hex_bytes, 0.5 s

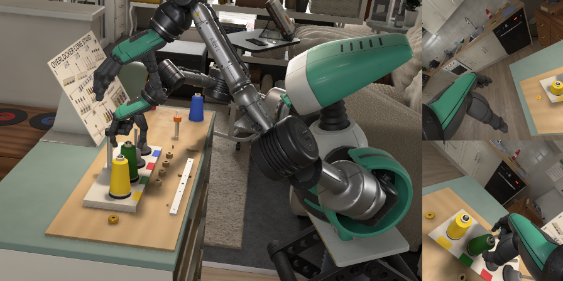R -176 629 1279, 0 100 0, -100 0 -4, 33, tips 16 14 124, 15 79 126, 6 44 74, -10 40 65, -21 39 59. L -132 376 997, 0 100 0, 99 0 15, 96, tips 15 12 123, 21 -106 124, 4 -106 125, -13 -107 122, -28 -104 102. Base. Camera 1627, 3 43 90, 100 -8 0

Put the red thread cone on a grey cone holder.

43D7E26398067FDA20A8A7F37FF800800800800800800800800800800800800800800800800800800800000800800800800800800800800800800800800800800800800800800
